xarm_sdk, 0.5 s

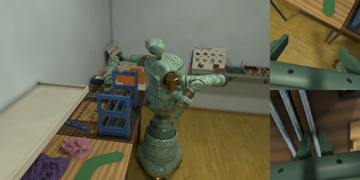R 439 -316 30, 0 0 -100, 49 87 0, 19. L 243 526 343, 63 0 -78, -18 -97 -15, 110. Base. Camera 819 1394 1004, -32 -83 -46, -94 35 2
right.set_servo_cartesian([439.3, -316.1, 29.8, -179.9, -0.2, 150.8])
right.set_gripper_position(145)
left.set_servo_cartesian([243.2, 526.1, 342.5, -169.1, -37.8, -17.2])
left.set_gripper_position(850)
base.move(0.0, 0.0, 0.0)

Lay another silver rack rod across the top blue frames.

right.set_servo_cartesian([439.7, -316.2, 29.1, -180.1, -0.1, 150.8])
right.set_gripper_position(0)
left.set_servo_cartesian([243.1, 526.2, 342.5, -169.1, -37.8, -17.2])
base.move(0.0, -0.2, 0.0)
